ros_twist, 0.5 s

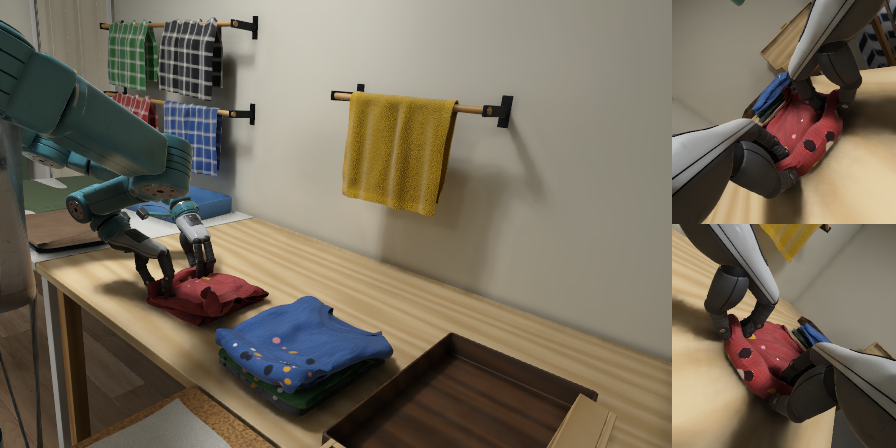R 380 -45 21, 9 -19 -98, 41 -89 21, 6, tips 17 38 123, 22 59 125, 5 60 125. L 496 -24 21, -1 -21 -98, 8 97 -21, 4, tips 16 -39 123, 22 -58 125, 4 -58 125. Base. Camera -101 -885 462, 76 59 -28, 63 -77 8

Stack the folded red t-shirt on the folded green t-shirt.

right_twist: {linear: {x: 0.000, y: -0.004, z: 0.048}, angular: {x: 0.00, y: 0.00, z: 0.00}}
right_gripper: {position: 0.000}
right_thumb: {thumb_x: 0.000, thumb_y: 0.000, thumb_z: 0.000}
right_index: {index_x: 0.000, index_y: 0.000, index_z: 0.000}
right_middle: {middle_x: 0.000, middle_y: 0.000, middle_z: 0.000}
left_twist: {linear: {x: 0.001, y: -0.004, z: 0.048}, angular: {x: 0.00, y: 0.00, z: 0.00}}
left_gripper: {position: 0.000}
left_thumb: {thumb_x: 0.000, thumb_y: -0.003, thumb_z: -0.001}
left_index: {index_x: 0.000, index_y: 0.000, index_z: 0.000}
left_middle: {middle_x: 0.000, middle_y: 0.002, middle_z: -0.001}
cmd_vel: {linear: {x: 0.000, y: 0.000}, angular: {z: 0.000}}
